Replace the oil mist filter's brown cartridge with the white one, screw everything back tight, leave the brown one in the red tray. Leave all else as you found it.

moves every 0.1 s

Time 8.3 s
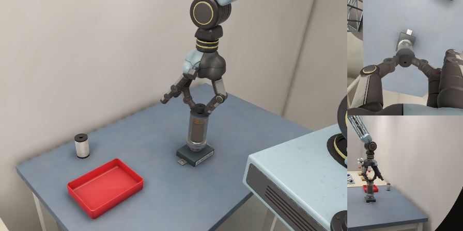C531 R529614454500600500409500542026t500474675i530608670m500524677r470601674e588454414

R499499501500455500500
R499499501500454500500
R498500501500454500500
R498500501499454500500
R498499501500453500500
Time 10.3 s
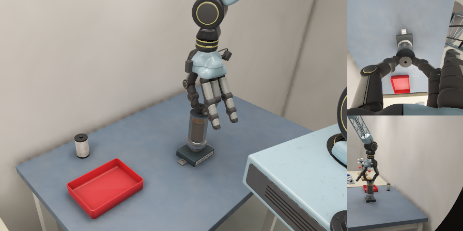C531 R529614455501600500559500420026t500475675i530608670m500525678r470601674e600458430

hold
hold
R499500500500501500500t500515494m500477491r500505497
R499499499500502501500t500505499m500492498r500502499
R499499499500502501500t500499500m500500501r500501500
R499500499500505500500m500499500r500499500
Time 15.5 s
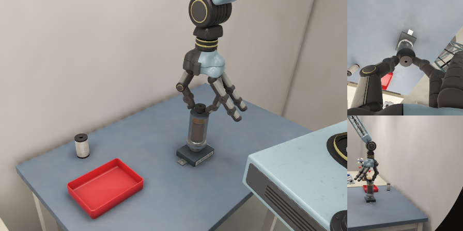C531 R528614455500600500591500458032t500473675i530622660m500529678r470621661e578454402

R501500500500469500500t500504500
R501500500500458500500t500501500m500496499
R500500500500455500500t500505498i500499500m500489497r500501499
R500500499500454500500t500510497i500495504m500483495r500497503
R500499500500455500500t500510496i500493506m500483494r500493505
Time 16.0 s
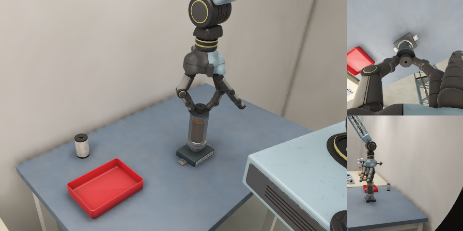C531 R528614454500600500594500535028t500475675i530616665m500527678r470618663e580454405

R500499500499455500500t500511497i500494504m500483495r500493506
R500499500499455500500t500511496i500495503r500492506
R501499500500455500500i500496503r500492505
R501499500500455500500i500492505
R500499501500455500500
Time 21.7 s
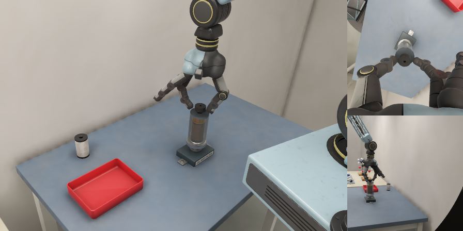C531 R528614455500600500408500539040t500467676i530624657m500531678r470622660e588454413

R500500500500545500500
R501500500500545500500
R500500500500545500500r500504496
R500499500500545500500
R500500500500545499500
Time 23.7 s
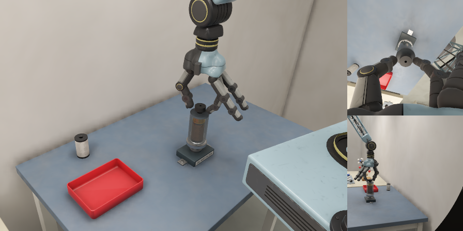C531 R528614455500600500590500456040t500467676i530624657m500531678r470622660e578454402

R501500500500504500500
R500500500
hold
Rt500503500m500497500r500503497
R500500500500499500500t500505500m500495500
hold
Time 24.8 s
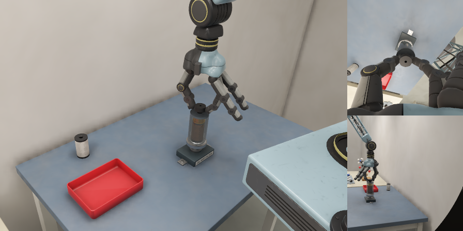C531 R528614455500600500593500463030t500474676i530624657m500528678r470621660e578454402

R501500500500460500500t500509497i500493505m500481494r500497503
R500500500500455500500t500510496i500492506m500481494r500494505
R500499500500455500500t500511496i500492506m500481494r500494505
R500499501499455500500i500492505r500493505
R500499501499455500500i500492505r500495504
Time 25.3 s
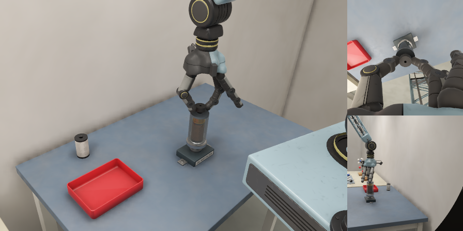C531 R529614454500600500592500539027t500474676i530614665m500525678r470612667e580454405

R500499501500455500500i500492505r500496503
R500499500500455501500
R500499500500455501500t500512496i500495504
R500499501500455500500i500494503m500482494
R499499501500455500500i500493504
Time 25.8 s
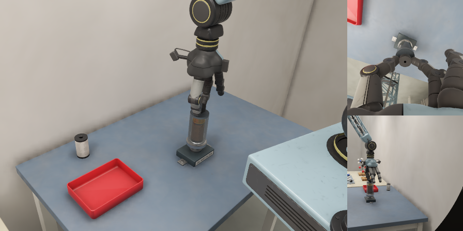C531 R529614454500600500534500594027t500474676i530604671m500524678r470608670e583454407

R499500501499455500500i500493504
R500499501499455500500
R500499501500455500500i500495503m500483494
R499499500500455501500
R499499500500455500500
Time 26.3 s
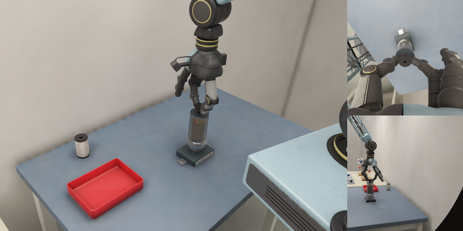C531 R529614454500600500454500589027t500473676i530596676m500524678r470608670e585454410

R500500501499455500500
R499499501499455500500
R499499501500455500500
R499499501500455500500
R499499500500455500500
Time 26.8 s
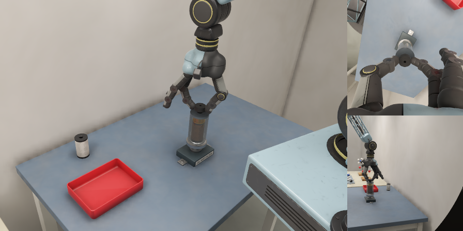C531 R529614454500600500404500527027t500473676i530595676m500524678r470608670e588454413

R499500501499455500500
R499499501499454500500
R499499501500455500500e509501509
R499499501500455501500
R499499501500454501500
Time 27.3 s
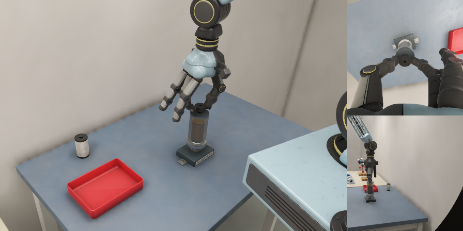C531 R529613454500600500415500448027t500473676i530595676m500524678r470608670e591455417

R499500501500453500500
R499499501500453500500
R499499501500453500500
R499499501500453500500
R499499500500453500500
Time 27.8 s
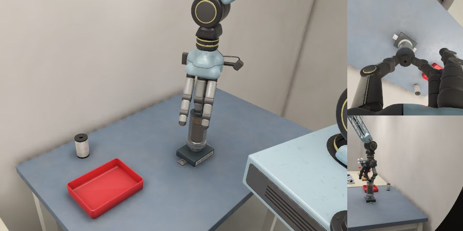C531 R529613455500600500483500401027t500474676i530595676m500525678r470608670e595455421

R499499500500453500500
R499499500500452500500
R499499500499454500500
R499499500499470500500
hold
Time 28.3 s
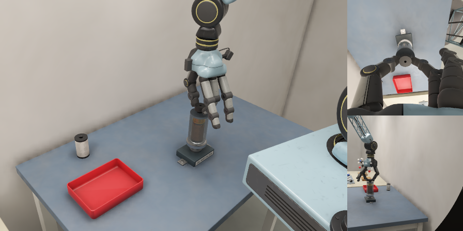C531 R529613455500600499557499418027t500474676i530595676m500525678r470608670e599457427

hold
hold
Rt500509497m500486496
R499499500500502500500t500503499m500495499
Rt500499500m500501500
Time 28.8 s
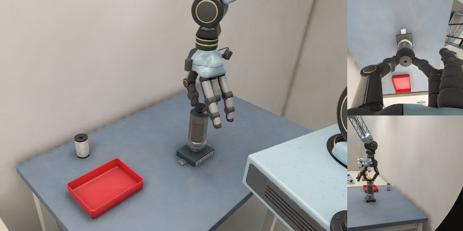C531 R529613455500600500557499418029t500474676i530595676m500526679r470608670e599457427

R499500500500505501500
R500500500501521501500t500499500
R500500499501539500500t500499500m500500499
R500500499500547499500t500497500m500502499
R500500500500548500500t500494500i500510495m500504500r500505496
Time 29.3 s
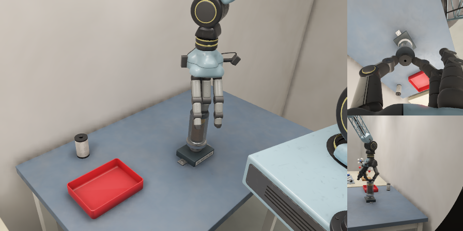C531 R528613455500600500506500400034t500471676i530595676m500528678r470608670e596456423

R501500501500548500500t500494500i500517491m500503500r500511492
R501499500500547500500t500496500i500517490
R500500500500547500500t500499500i500516489r500508494
R500500500500547500500i500513490r500505496
R500500499500547500500i500510492r500505496
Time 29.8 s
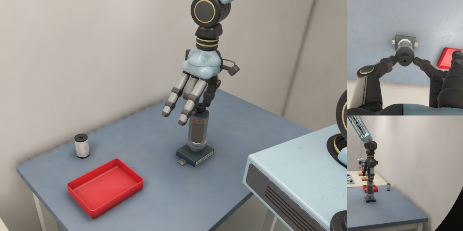C531 R528613455499600500428500431041t500467676i530620661m500531678r470618663e592455418

R501500500500546499500i500506495r500505495
R501500500500546499500r500505495
R500499500500545500500r500505496
R500499499500545500500i500501499r500503497
R500500499500545500500r500505496
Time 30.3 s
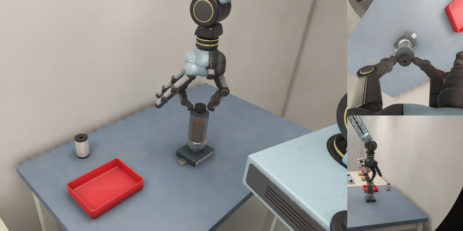C531 R529613454500600500400500507041t500467676i530624657m500531678r470622659e589454414

R500500500500545500500
R500500500500545500500
R500500500500545500500
R500500500501545500500
R500500500501545500500
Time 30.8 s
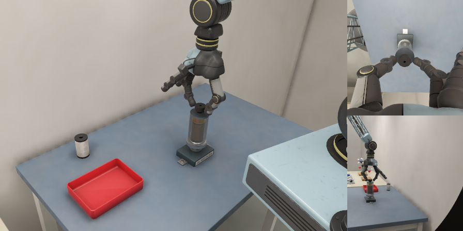C531 R528613455500600500438500578041t500467676i530625657m500531678r470625657e587454411

R500499499500544500500
R500500500500544500500
R500500500500545500500
R500500500500545500500
R500500500500545500500
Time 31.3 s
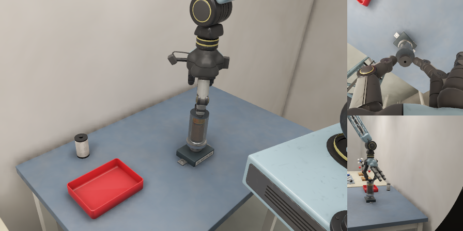C531 R528613454500600500515500599041t500467676i530625657m500531678r470625657e584454408

R500500500500545499500
R500500500500545499500
R500500500501545500500
R501500500501545500500
R501499500500545500500
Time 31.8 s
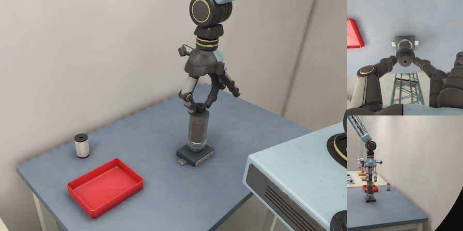C531 R529613454500600500583500556041t500467676i530625657m500531678r470625657e582454406

R500500500500545500500
R500500500500545500500
R500500500500545500500
R500500500500545500500
R500500500500545499500
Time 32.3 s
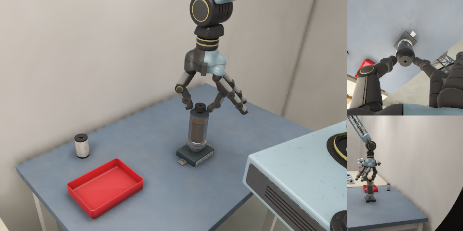C531 R529613454500600500597500478041t500467676i530625657m500531678r470625657e580454403

R500500500500535499500
R500500500501517500500
hold
R501499500500500500500
hold
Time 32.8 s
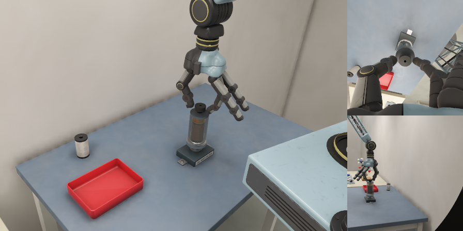C531 R529613454500600500589500455041t500467676i530625657m500531678r470625657e579454402

hold
R500500500500499500500t500504500m500497500
R500500500500498500500t500505500m500495500
R500500501500498500500t500505500
R500500501500498500500t500505500m500495500
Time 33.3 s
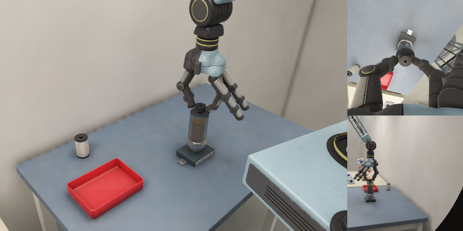C531 R529613454500600500590500457032t500471676i530625657m500527678r470625657e579454402

Rt500505500m500495500
R500500500500496500500t500505500m500501500
R500500500500481500500t500503499i500499501m500494498r500499501
R500500500500464500500t500507497i500493506m500486495r500494505
R500500500500456500500t500511496m500480493r500493506
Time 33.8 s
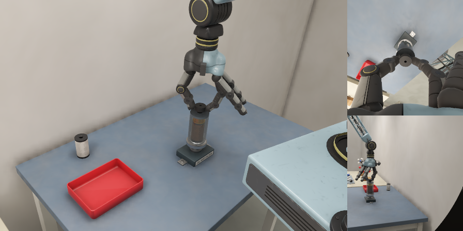C531 R529613454500600500600500491028t500474676i530621660m500525678r470621660e579454403

R500500500500455500500i500492506m500482494r500493506
R500499501500455500500i500492506m500482494r500492506
R500499501499455500500i500492506r500492506
R500500501499455500500i500492505r500492506
R500500501500455500500i500492505r500492505
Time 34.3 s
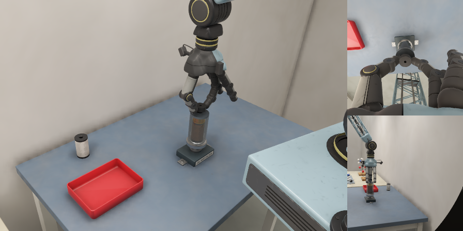C531 R529613454501600500574500567027t500474676i530609669m500525678r470611669e581454406

R500499501500455501500i500492505
R500499501500455501500i500492505r500497502
R499500501500455500500t500511496i500492504r500495503
R499500501500455500500
R499499501499455500500t500512496i500496502r500498501
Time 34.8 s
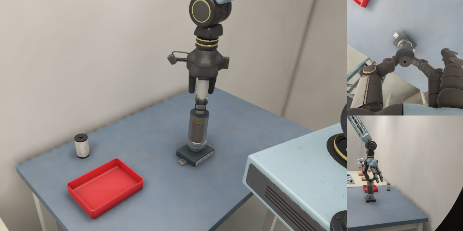C531 R529613454500600500502500600027t500473676i530598675m500524677r470602674e584454408

R499499501499455500500i500496501r500499500
R499500501500455500500
R499499501500455501500m500484495r500498501
R499499501500455501500r500496502
R499500501500455500500
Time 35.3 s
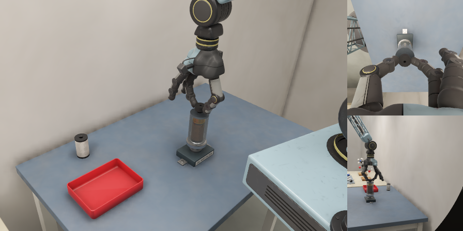C531 R529613455500600500428500569027t500473676i530594676m500524678r470599675e586454411

R499499501500455500500
R499499501499455500500
R500499501500455500500
R499500501500455500500r500498500
R499499501500455500500
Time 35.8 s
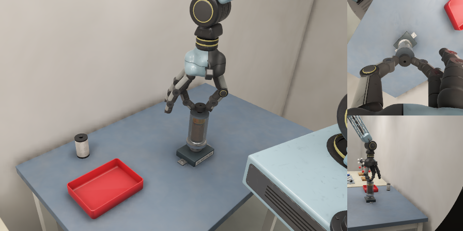C531 R529613454500600500400500495027t500473676i530594676m500524678r470596676e589454413

R499499501499455500500r500498501
R499500501500455500500
R499500501500454500500e508501510
R499499501500453500500
R499499502499453500500
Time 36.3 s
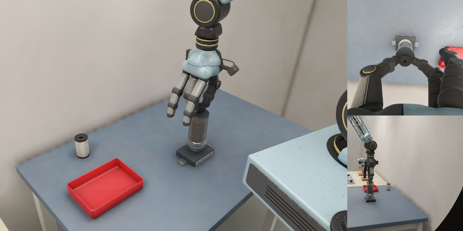C531 R529613454500600500437500422027t500473676i530594676m500524678r470595676e592455418

R499499501500453501500
R499500501500453501500
R499499501500453500500
R498499501500453500500
R498500501500452500500
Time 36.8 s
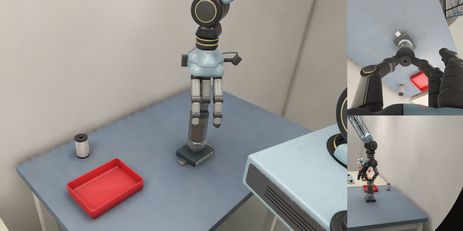C531 R529613455500600500518500402027t500474676i530594676m500525678r470595677e596456422

R499500501500452501500
R499499501500462500500
R499499501500481500500
R499500501500495500500
hold
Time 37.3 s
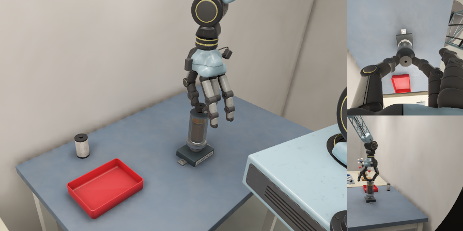C531 R529613455500600500558499419027t500475675i530594676m500526678r470595677e599457427

hold
Rt500505498m500491497
R499499500500502501500t500499500m500499500
Rm500501500
R499500500500505500500t500499500
R499500500500521500500t500499500
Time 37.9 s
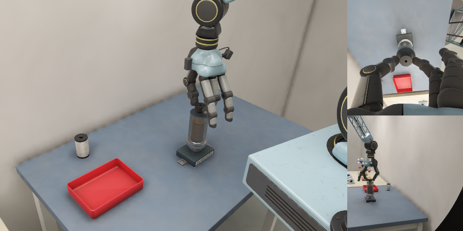C531 R528613455500600500552500415031t500473676i530594676m500528679r470595677e599457426

R500500500500539500500t500498500i500502499m500500499r500502499
R501500499501547500500t500495500i500506498m500503499r500505497
R500500500500548499500t500495500i500517491m500503499r500517491
R500500500500547500500t500496500i500520489r500519489
R500499500500547500500i500519488m500501500r500516489
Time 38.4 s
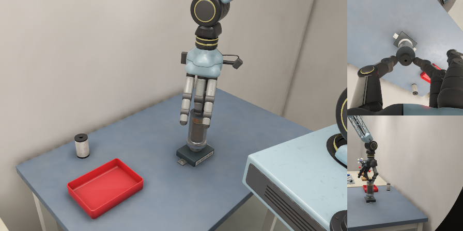C531 R528613455500600500472500404040t500468676i530613667m500531678r470612667e595455421

R501499499500547500500i500513490r500510493
R500500500500547499500t500499500i500508493r500510492
R500500500500547499500i500505495
R500500500500546500500r500504496
R501499500501546500500r500502498
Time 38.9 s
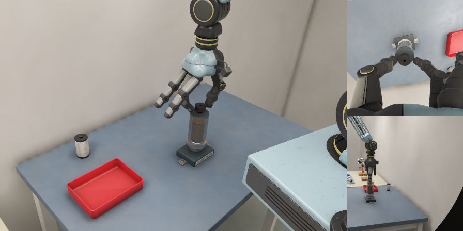C531 R528613455500600500409500458041t500467676i530624657m500531678r470622659e591455416

R501500500500546500500i500501499r500502498
R500500499500546500500r500505496
R500500499500545500500r500504496
R500499499500544500500r500502498
R500500500500544500500
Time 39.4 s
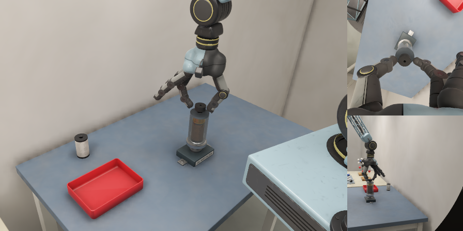C531 R528613454500600500408500539041t500467676i530624657m500531678r470625656e588454413

R500500500500545499500
R500500500500545499500
R500499500501545500500
R500499500501544500500
R501500499500544500500
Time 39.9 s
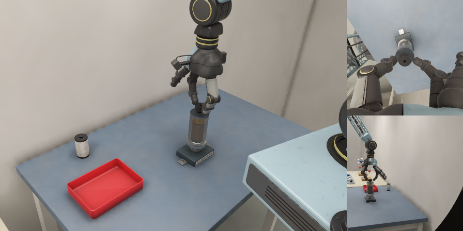C531 R529613454500600500473500596041t500467676i530624657m500531678r470625656e586454409

R500500500500545500500
R500500500500545500500
R500500499500533500500
R500500499500515500500
hold
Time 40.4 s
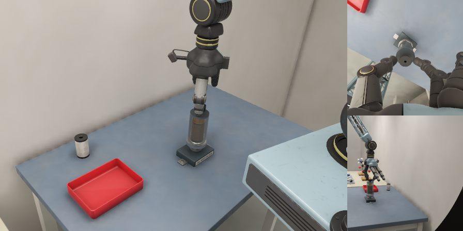C531 R528613454500600500520500598041t500467676i530624657m500531678r470625656e584454408

R500500500500500500500
R500500500
Rm500501500
Rt500503500m500497500
R500500500500499500500t500505500m500496500
R500500500500498500500
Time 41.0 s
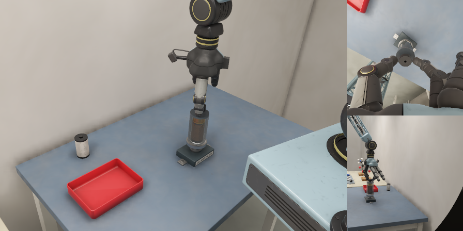C531 R528613454500600500519500598037t500469676i530624657m500529678r470625656e584454408

R500501500500498500500t500505500m500496500
R500501500500498500500t500504500m500496500
R500500501500498500500t500499500m500496500
R501500501500488500500t500502499i500499501m500496499r500498501
R501500500500471500500t500507498i500497503m500490497r500494505
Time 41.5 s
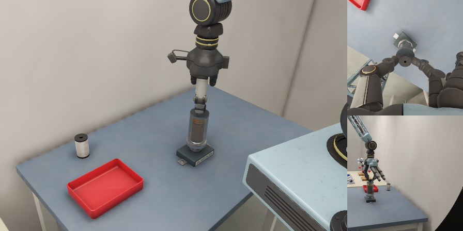C531 R528613454500600500511500599031t500472676i530624657m500526678r470624657e584454408

R500500500500459500500t500512496i500494505m500485495r500493506
R500500500500455500500i500492506r500492506
R500500500500455500500t500512496i500492506m500485495r500492506
R500500501500455500500i500492506m500485495r500492506
R500500501500455500500i500492505r500492505
